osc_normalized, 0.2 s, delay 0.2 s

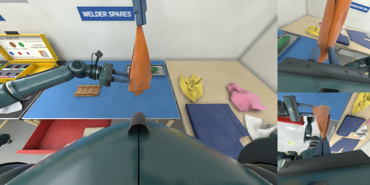R 430 -7 1258, -30 -13 -94, 42 -91 -1, 2. L 445 57 1024, 8 -95 -31, -100 -9 0, 30. Base. Head 0 52. Camera 105 0 1336, 62 0 -78, 0 -100 0

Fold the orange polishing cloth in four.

[0.000, 0.000, 0.000, 0.000, 0.000, 0.000, 1.00, 0.063, -0.006, -0.003, 0.000, 0.000, 0.000, 0.45, 0.000, 0.000, 0.000, 0.000, 0.000]
